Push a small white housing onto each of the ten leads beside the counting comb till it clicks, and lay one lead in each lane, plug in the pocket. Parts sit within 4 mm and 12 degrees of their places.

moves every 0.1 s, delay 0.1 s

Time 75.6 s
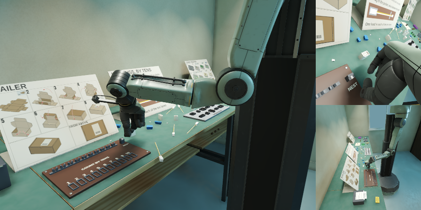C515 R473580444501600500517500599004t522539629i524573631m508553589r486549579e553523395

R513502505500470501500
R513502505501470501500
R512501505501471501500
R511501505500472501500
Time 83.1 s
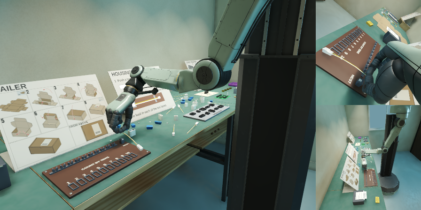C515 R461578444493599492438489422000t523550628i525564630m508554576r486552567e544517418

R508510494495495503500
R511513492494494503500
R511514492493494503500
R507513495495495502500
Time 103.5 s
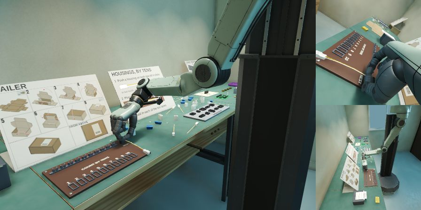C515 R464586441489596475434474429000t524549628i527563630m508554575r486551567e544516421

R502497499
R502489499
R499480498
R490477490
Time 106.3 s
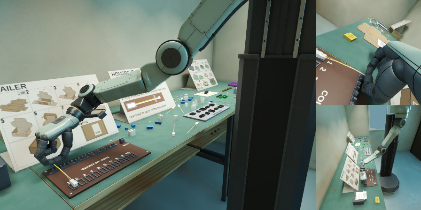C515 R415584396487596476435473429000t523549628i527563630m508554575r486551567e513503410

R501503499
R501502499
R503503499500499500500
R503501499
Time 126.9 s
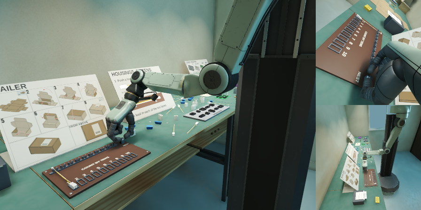C515 R463585443500600500425500433005t522539629i524574631m508552589r486548579e548520412

R502488492m500500501
R504485483
R507486472499500500500
R509490465
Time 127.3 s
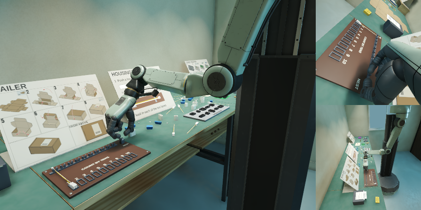C515 R464580437500600500425500433005t522539629i524574631m508552589r486548579e550521409

R509493468
R507496477
R503498488
hold
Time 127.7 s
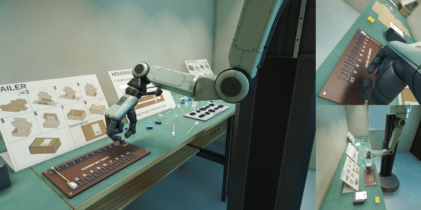C515 R467577425500600500425500433005t522539629i524574631m508552589r486548579e557523402

hold
hold
B499500500
B491500498
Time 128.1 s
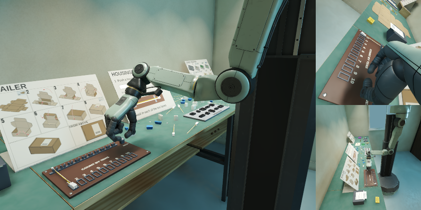C515 R467577425500600500425500433005t522539629i524574631m508552589r486548579e557523401

B479500496
R502499502499500501500 B471500495
B471500495
R501500501 B481500496
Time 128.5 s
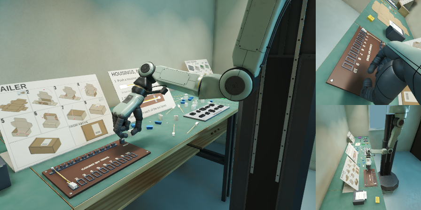C515 R473577434499600499425499434005t522539629i524574631m508552589r486548579e562523408

B494500496
B500500492
B501500484
B501500476
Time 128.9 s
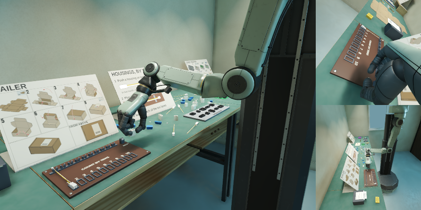C515 R475577438499600499423499436005t522539629i524574631m508552589r486548579e566523412

B500500468
R501499502 B499500461
B500500454
B501500448
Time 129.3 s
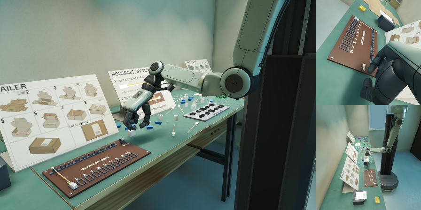C515 R479577451499600499417499444005t522539629i524574631m508552589r486548579e565523415

B500500444
R501500501 B500500440
B500500437
B500500436
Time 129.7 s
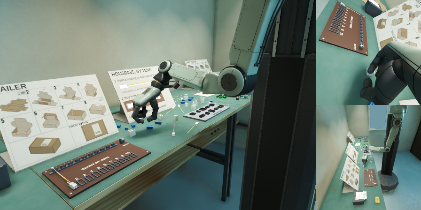C515 R487577471499600499408499460005t522539629i524574631m508552589r486548579e565523420

B500500435
B500500435
B500500437
B500500439
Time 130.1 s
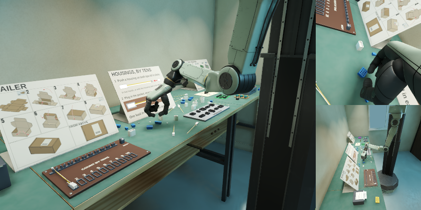C515 R500577491499600499402499479005t522539629i524574631m508552589r486548579e567523425

B500500442
B500500448
B500500453
B500500459
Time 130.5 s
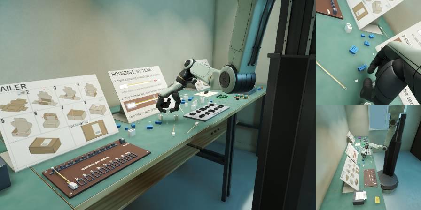C515 R514577506499600500400499496005t522539629i524574631m508552589r486548579e569523430

B500500466
B500500474
R499500499 B500500482
B500500490
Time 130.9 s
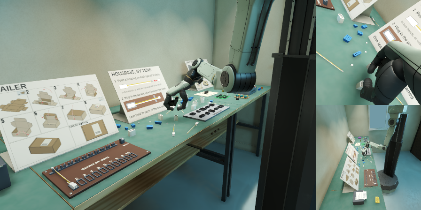C515 R524577514499600500400499506005t522539629i524574631m508552589r486548579e571523433

hold
hold
hold
R497504493 B500500500
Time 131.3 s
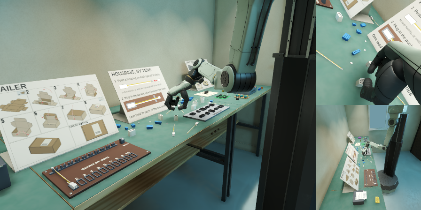C515 R525577514499600500400499507005t522539629i524574631m508552589r486548579e571523433

R494509485
R493512480
R492513479
R494513485
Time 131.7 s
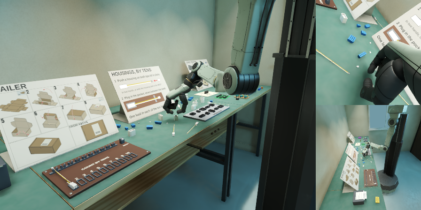C515 R522581508499600500400499507005t522539629i524574631m508552589r486548579e571524428

R496511491
R498506496500500501500
hold
hold
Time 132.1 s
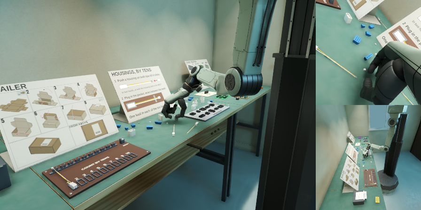C515 R520585504498600500400498507005t522539629i524574631m508552589r486548579e572525424

Rt500501500i500498500
hold
Rt500503499i500497499m500500499r500500499
Rt500501500i500499500m500501500r500500501
hold
Rt501503498i501496498m500500499r500500499
Rt500500501i500499500m500500501r500500499
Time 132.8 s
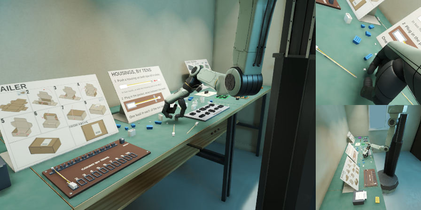C515 R520585504498600500400498507002t522541628i524572631m508553589r486548580e572525424

Rt500500501i500499500m500500501
Rt500504499i500496499m500500498r500500499
Rt500501500i500499500m499500500r500500501
Rt500502499i500498499m499500500
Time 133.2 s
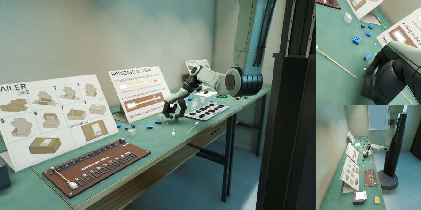C515 R520585504498600500400498507000t523544628i525568630m508553588r486548579e572525424

Rt500499501i500502501m500500502
R500500499
R500503495500501500500
R500505490
R500506487500502500500
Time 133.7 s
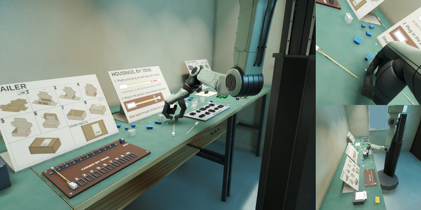C515 R520586503498600500400498508000t523543629i525569630m508552590r486548580e572525423

R500507487
R500508488500502500500
R500509491
R500511494
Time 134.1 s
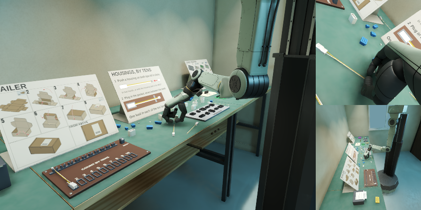C515 R520589498498600500401498511000t523543629i525570630m508552590r486548580e573525417

R500511497
R500507500
hold
hold
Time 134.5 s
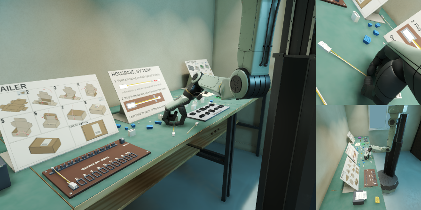C515 R520592497498600500401498511000t523544628i525569630m508552590r486548580e574525416

Rt500503501i500498501
Rt500504501i500496501
hold
Rt499504500i500496501
Rt499500500i500499501
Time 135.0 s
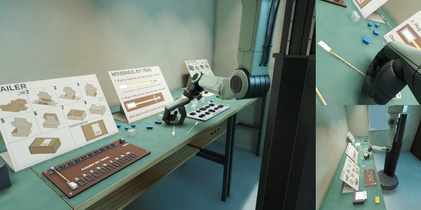C515 R520592497498600500401498511000t523547629i525566630m508552590r486548580e574525416

Rt500503498i500497499m500500498r500500499
Rt501508496i501493496m500499496r500500496
Rt502511494i502490494
Ri502490495m500500496r500500496
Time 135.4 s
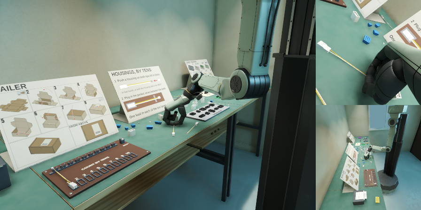C515 R520592497498600500401498511000t522549628i525564629m508552588r486549578e574525416

Rm500500496r500500497
Rm500500496r500500497
Rm500500496r500501497
hold
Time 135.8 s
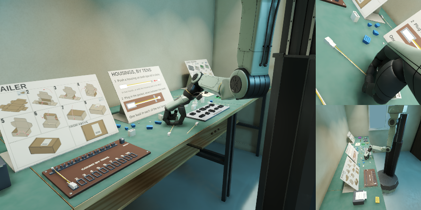C515 R520592497498600500401498511000t523549628i525564629m508552583r486549574e574525416

Rm500500496r500501497
hold
R501495499m500501497r500501497
R501482499
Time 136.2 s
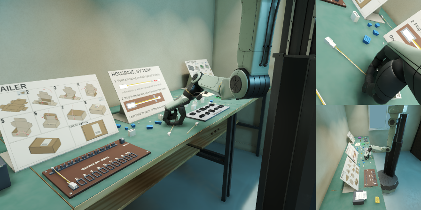C515 R520592497498600500401498511000t523549628i525564629m508552578r486550570e574525416

R498466499
R496456496500498500500m500501499r500501499
R486462485500493500500
R471479471500485501500
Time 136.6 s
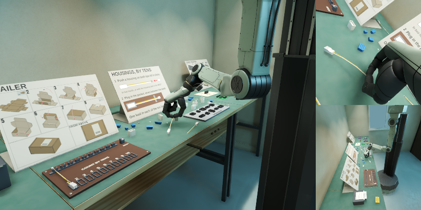C515 R519579496498600501400498510000t523549628i525564630m508553576r486551568e574525415

R460493461499479502500
R457499458499478502500
R457500458499478502500
R457500458499477503500
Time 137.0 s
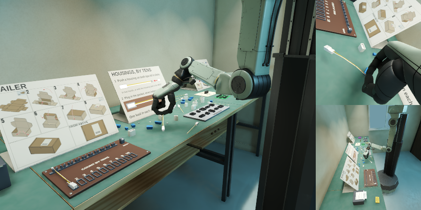C515 R503573481497600500402497482000t523549628i525564630m508554576r486551568e574525415

R457500458498477503500
R457501458498478503500
R457500458498478503500
R457500458498478503500
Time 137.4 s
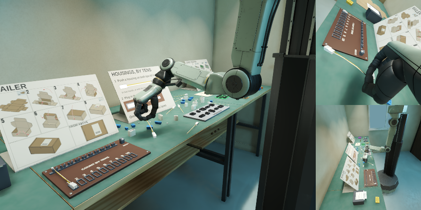C515 R483573463494600498413494451000t523549628i525564630m508554576r486551568e568525421

R459501461497479502500
R464503466497482502500
R474507475498487502500
R486513486499492502500
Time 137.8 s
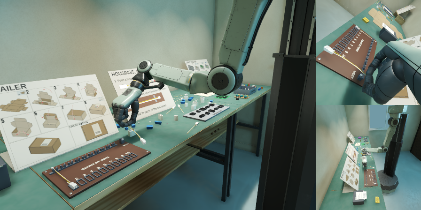C515 R467574448494600494431491428000t523549628i525564630m508554576r486551568e556523427

R495512494
R499506499
hold
hold
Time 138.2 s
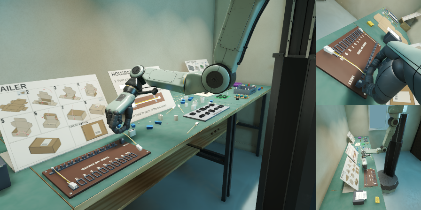C515 R461578443493599493438490422000t523549628i525564630m508554576r486551568e553522428

hold
R508508495500495499500
R514516490500490499500
R512518491500491499500
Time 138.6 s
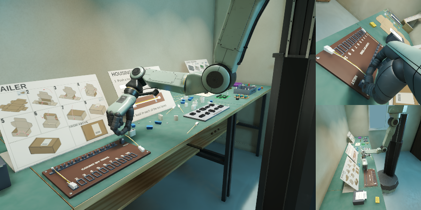C515 R464581442494599492442490419000t523549628i525564630m508554576r486551568e553522428

R506515495500495499500
R501509499500497499500
R499503501500499500500
R498500502
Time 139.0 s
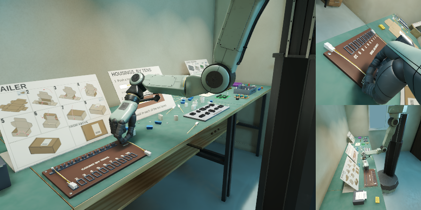C515 R466586440495600492449490415000t523549628i525564630m508554576r486551568e552522428

hold
R499499501
R498499501
hold
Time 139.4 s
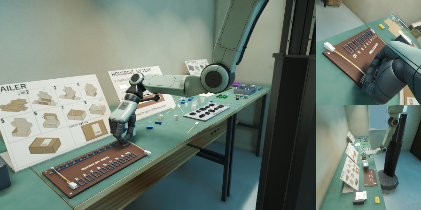C515 R465586440495600492448490415000t523549628i525564630m508554576r486551568e552522428

hold
R500500500
R502500499
hold
hold
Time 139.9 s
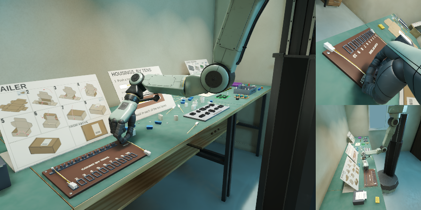C515 R465586440495600492448490415000t523549628i525564630m508554576r486551568e552522428

R499500500
R499500501
R499500501
R499500501
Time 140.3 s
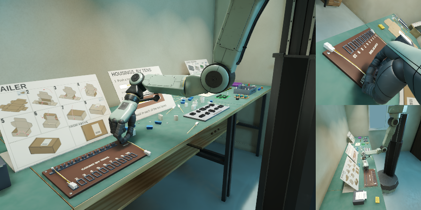C515 R465586440495600492448490415000t523549628i525564630m508554576r486551568e552522428

hold
R499499501
hold
hold
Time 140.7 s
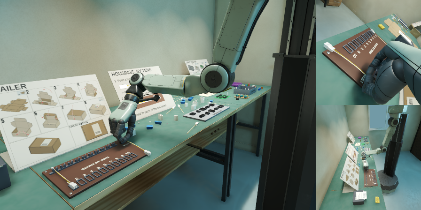C515 R465586440495600492448490415000t523549628i525564630m508554576r486551568e552521429

R500500500
R501500499
hold
hold
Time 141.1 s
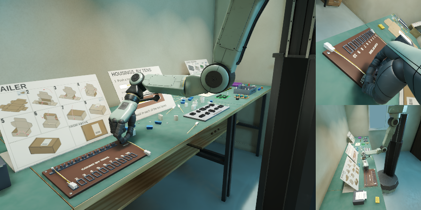C515 R465586440495600492448490415000t523549628i525564630m508554576r486551568e552522428

R500500500
R499500500
R499500501
R499500501
hold
